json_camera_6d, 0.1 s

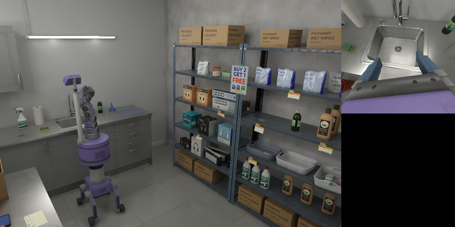R -1106 -137 3130, -56 51 66, 58 -32 75, 94. Base. Camera 2003, 0 -96 -30
{"arm": {"position": [-1.106, -0.137, 3.130], "rotation": [-0.586, -0.802, 0.117, 0.585, -0.318, 0.746], "gripper": 0.094}, "base": [0.000, 0.000, 0.000]}

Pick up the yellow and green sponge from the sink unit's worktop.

{"arm": {"position": [-1.116, -0.133, 3.129], "rotation": [-0.598, -0.794, 0.107, 0.563, -0.322, 0.761], "gripper": 0.094}, "base": [0.000, 0.000, 0.000]}
